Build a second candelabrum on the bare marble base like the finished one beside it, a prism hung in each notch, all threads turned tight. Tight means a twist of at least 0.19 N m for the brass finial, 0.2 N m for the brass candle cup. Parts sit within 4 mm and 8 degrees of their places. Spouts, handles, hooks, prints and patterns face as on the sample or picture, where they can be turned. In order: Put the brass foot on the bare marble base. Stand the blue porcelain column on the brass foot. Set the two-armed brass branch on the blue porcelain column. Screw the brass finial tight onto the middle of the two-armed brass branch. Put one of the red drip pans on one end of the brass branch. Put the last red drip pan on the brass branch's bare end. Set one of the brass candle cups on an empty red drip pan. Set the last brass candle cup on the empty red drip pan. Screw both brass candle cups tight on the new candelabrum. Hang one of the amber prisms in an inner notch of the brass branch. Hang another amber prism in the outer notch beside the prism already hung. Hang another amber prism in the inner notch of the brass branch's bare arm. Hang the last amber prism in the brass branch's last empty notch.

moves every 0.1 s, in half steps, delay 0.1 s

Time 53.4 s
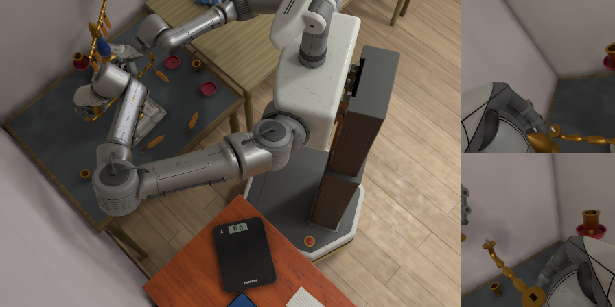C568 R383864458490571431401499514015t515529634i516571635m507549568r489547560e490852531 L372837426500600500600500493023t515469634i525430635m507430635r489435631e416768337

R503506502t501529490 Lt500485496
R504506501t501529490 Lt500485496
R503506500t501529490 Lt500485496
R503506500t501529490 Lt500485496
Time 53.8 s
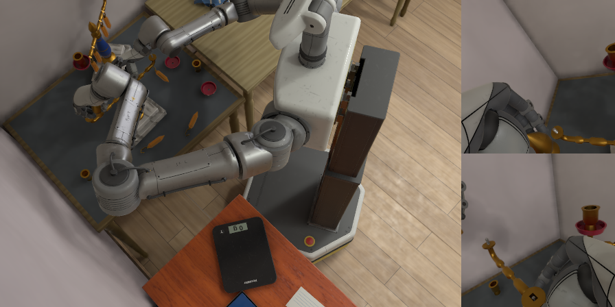C568 R383867458490571431401499514015t515529634i516571635m507549568r489547560e490853530 L372837426500600500600500493023t515469634i525430635m507430635r489435631e416768337

R503508500t501529490 Lt500485496
R504508501t501529490 Lt500485496
R504504501t501529490 Lt500485496
Rt501529490 Lt500485496
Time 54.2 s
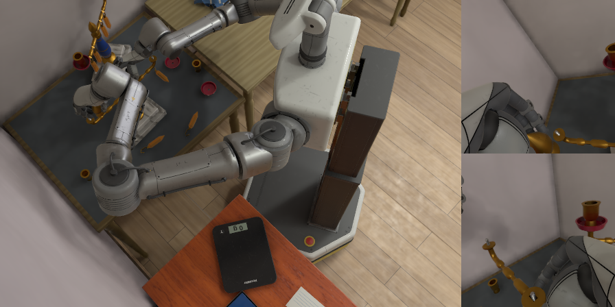C568 R383869458490571431401499514015t515529634i516571635m507549568r489547560e491854530 L372837426500600500600500493023t515469634i525430635m507430635r489435631e416768337

Rt501529490 Lt500485496
Rt501528490 Lt500485496
Rt501528490 Lt500485496
R503498500t500515496i502484495 Lt500485496
Rt500501500i500500501 Lt500485496
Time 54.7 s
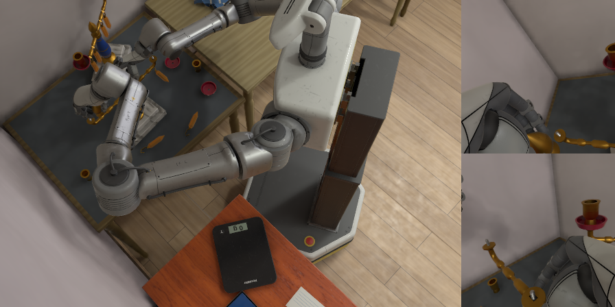C568 R383869458490571431401499514016t515528634i516572635m507549568r489547560e491855529 L372837426500600500600500493023t515469634i525430635m507430635r489435631e416768337

Rt500499500i500501500 Lt500485496
Lt500485496
Rt500500499i500500499 Lt500485496
Rt500499500 Lt500485496
Rt499495500i500504500m500500501 L508508516500498500500t500485496
Rt499492500i501508500m500499505r500498505 L519524546500494500500t500485496
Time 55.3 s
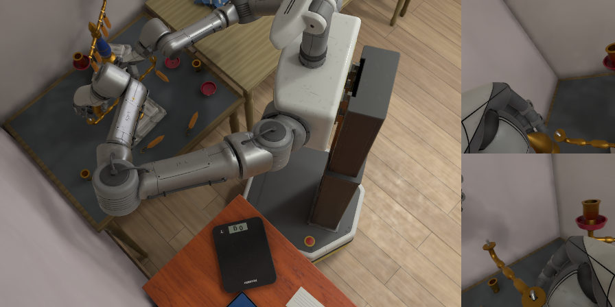C568 R383869458490571431401499514019t515526634i516574635m507549568r489547560e491855529 L372837426500600500600500493023t515469634i525430635m507430635r489435631e416768337

R502484511t499495500i500507500m500499506r500497507 L527538569500490500500t500485496e474528577
R500456527i500503500m500500506r500497507 L531546584500490500500t500485495e474530590
R495452551497504500500t500501500m500500506r500499506 L533550588502490501500t500485495e478536598
R488478575493512503500i500499500m500499505 L534550586500488503500t500485496e483542601
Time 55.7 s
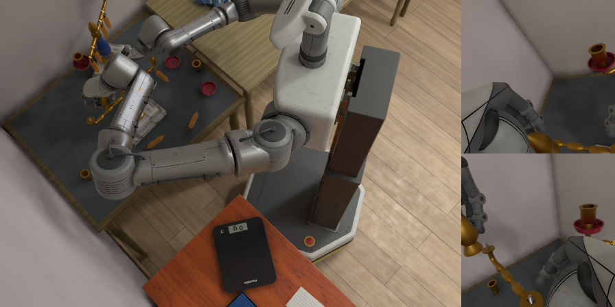C568 R383866460490571431401499514029t514520634i516581635m507548574r489544567e491852532 L376845439500600500600500499023t515469634i525430635m507430635r489435631e411773351

R486508591490518503500m500499504 L531544577499490502500t500485496e490540589
R489528596488522503500r500500501 L524534562500492500500t500485496e496532574
R510540591486524505500t500502500i500497500m500500502 L516520539t500485496e499524549
R540542581485524507500t501504500i500496500m500500501 L508506516502498501500t500485496e501508523
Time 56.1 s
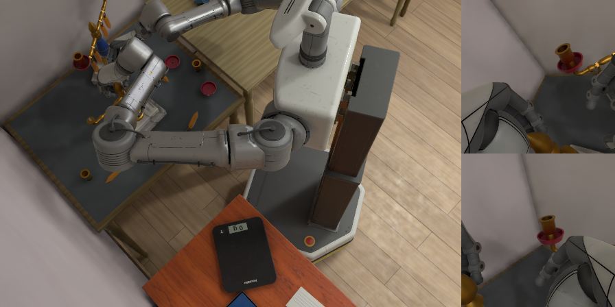C568 R379866479480566428403499526027t514521634i516581635m507547579r489544571e497853537 L382855455500600500600500506023t515469634i525430635m507430635r489435631e409781370

R569542565486524505500i500496500 Lt500485496e499504504
R586536548488522503500t501503500i500496500 Lt500485496
R587530533489518505500t501503500i500496500 Lt500485496
R573528526490514503500 Lt500485496
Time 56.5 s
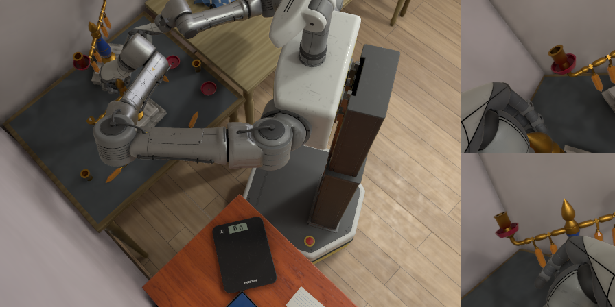C568 R393875495464557426410499544020t514525634i516576635m507547580r489543571e524865537 L383856458500600500600500507023t515469634i525430635m507430635r489435631e409782372

R545516516493510503500t500502500i500496500 Lt500485496
R520508502t501512498i502487497m500500497r500500498 Lt500485496
Rt500500501i499500500m499500500r500500501 Lt500485496
R501498496t500498501i499504501m500500501r500500501 L502498497t500485496
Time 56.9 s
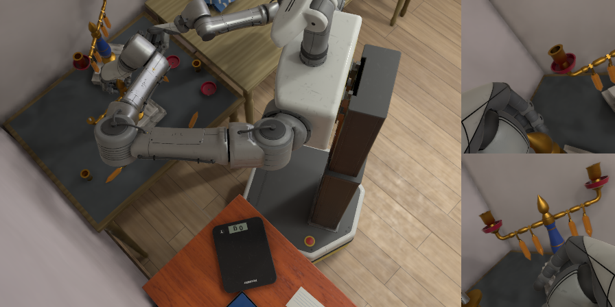C568 R401878498458554427413500549008t516532633i518566634m507547578r489544570e531868535 L382856458500600500600500507023t515469634i525430635m507430635r489435631e409782372

Rr500500501 Lt500485496
Lt500485496
Lt500485496
R501496496 L501498496t500485496
Lt500485496
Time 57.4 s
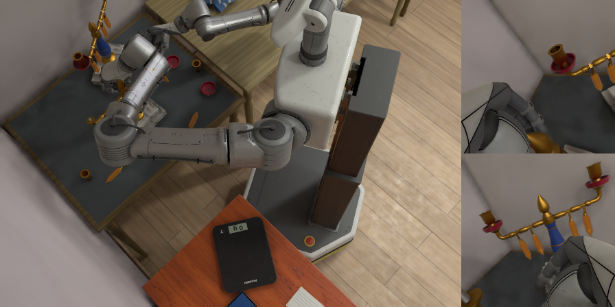C568 R401878498459554427413500549016t515528634i516573636m507547580r489543571e531868535 L383856458500600500600500507023t515469634i525430635m507430635r489435631e409782372

L501498496t500485496
Lt500485496
Lt500485496
Lt500485496
L504500495t500485496
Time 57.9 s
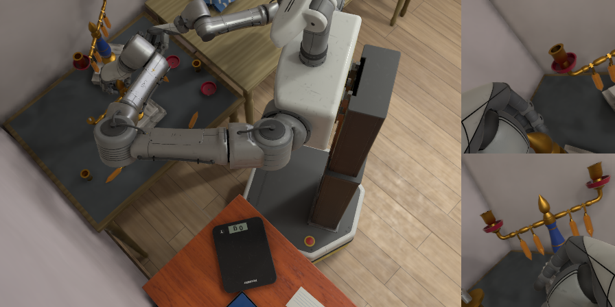C568 R401878498459554427413500549016t515528634i516573636m507547580r489543571e531868535 L382856457500600500600500507023t515469634i525430635m507430635r489435631e409782372

L505506494t500485496
L505508494t500485496
L504508495t500485496
L502508497t500485496
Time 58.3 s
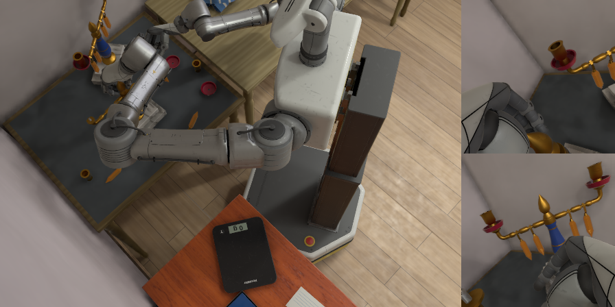C568 R401878498459554427413500549016t515528634i516573636m507547580r489543571e531868535 L383858457500600500600500507023t515469634i525430635m507430635r489435631e409783372

L501508498498500499500t500485496
L501506498t500485496
L502502497500500500500t500485496
L502500497t500485496
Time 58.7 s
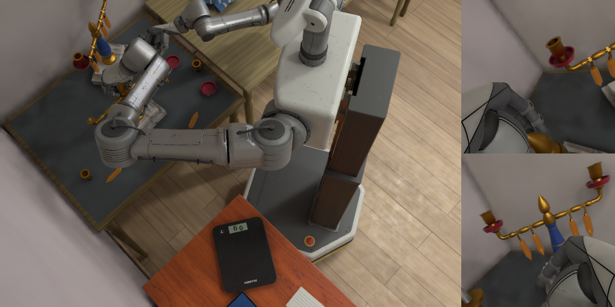C568 R401878498459554427413500549016t515528634i516573636m507547580r489543571e531868535 L383860457500600499600500507023t515469634i525430635m507430635r489435631e409784372

L502500497t500485496
Lt500485496
Lt500480494i498511497m500507498
L504500498500504500500t501475492i498514496m500508497
L506500499500520500500t501475492
L504500498500560500500t501476492i498515496m500509497r500501500e499492447
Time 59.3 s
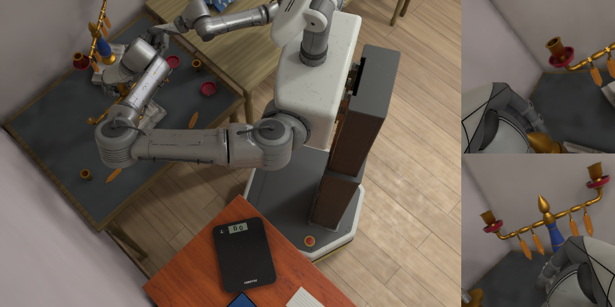C568 R401878498459554427413500549016t515528634i516573636m507547580r489543571e531868535 L383860457500600500600500506022t515469634i525430635m507430635r489435631e409784372

L502500497501596498500t501478493
L504500495501610498500t500479493i498514496m500509497e506484420
L504500495501612498500t500481494i498513496m500508497
R501498498 L505502496501610498500t500482494i498512496e509456464
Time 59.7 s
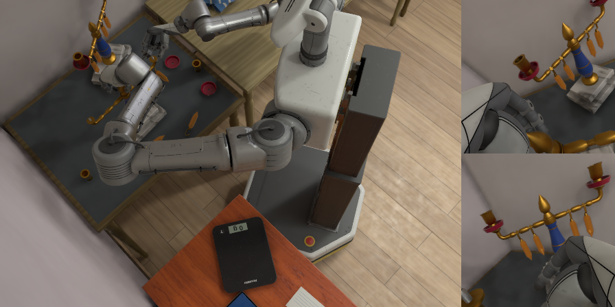C568 R401878498459554427413500549016t515528634i516573636m507547580r489543571e531868535 L383860457500600499586500449022t516468634i525430636m507430636r489436631e409781358

L507502497501602498500t500483495
L507500497501576498500t500484495e507422537
L507500497501550498500t500481494i499514496m500509497e509420559
L502500497500538500500t500478493i499515496e510434561
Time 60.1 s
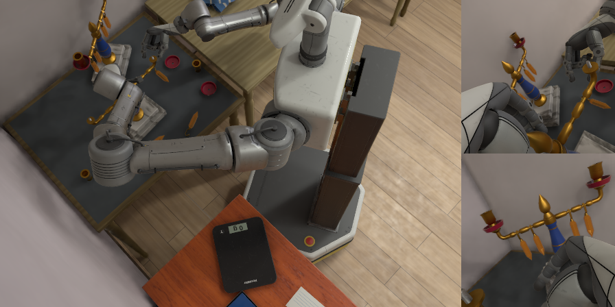C568 R401878498459554427413500549016t515528634i516573636m507547580r489543571e531868535 L383860456500600499528499404022t516468634i525429635m507430635r489436631e411764360

L502500497502536501500t500478493m500510497
L504500498500536500500t500478493
L504500498498542499500t500479493m499509497
L504500495498560499500t500480493i498513496m499508497
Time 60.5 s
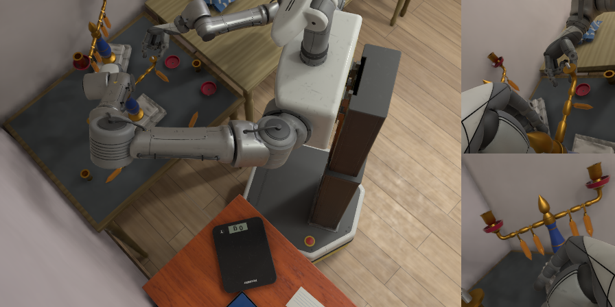C568 R401878498459554426413500549016t515528634i516573636m507547580r489543571e531868535 L383860457499600500505500400022t515469634i526430635m507430636r489436631e411764362

L504500495500576500500t500482494i498512496m500507497
L504500495500590500500t500484495i498511496
L502500497498602499500t500484496i498511497e495570588
L502500497498586499500t500492498i499506499m500504499
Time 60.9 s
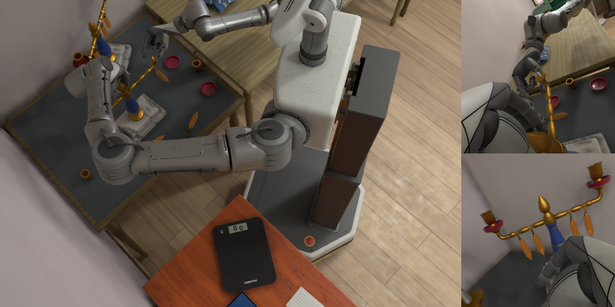C568 R401878498459554427413500549016t515528634i516573636m507547580r489543571e531868535 L383860457499600500445500417022t515468634i525430635m507430635r489436631e408787367

L505500496498548499500t500499500i501500500m499500500
L504500495t500500499i500499500m500499500r500499500
L502500494499498502500
L501500496499470502500t500499500i500499500m500499500r500498500
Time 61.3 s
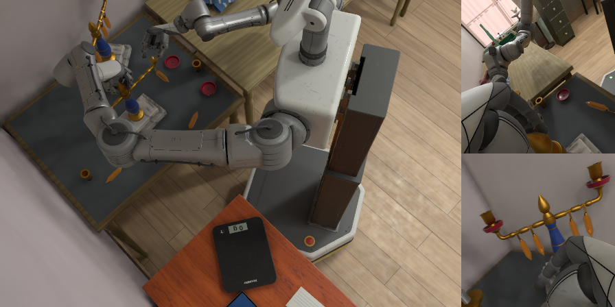C568 R401878498459554427413500549016t515528634i516573636m507547580r489543571e531868535 L383860457501600500422501437026t515471634i525429635m506429636r489436631e409790373

L501498496499428502500t500501500i500498500m500499500r500498500e498474434
L501498496499404502500t499504500i500495500m500495500r500494500
L502496497500404503500t499506500i500494500m500492499r500490500e506430440
L501496498503412502500t499504500r500489500
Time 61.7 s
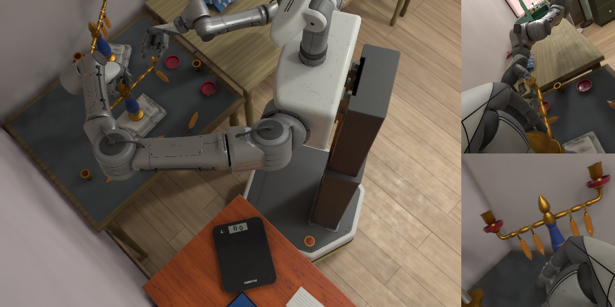C568 R401878498459554426413500549016t515528634i516573636m507547580r489543571e531868535 L383861456500600498456499410030t515472634i525427635m506426636r489433631e409784362

L503496500503428502500m500498500e512408501
L503496500503446502500
L503494500502456501500e509452514
L507496500503458500500m500501500e499516482
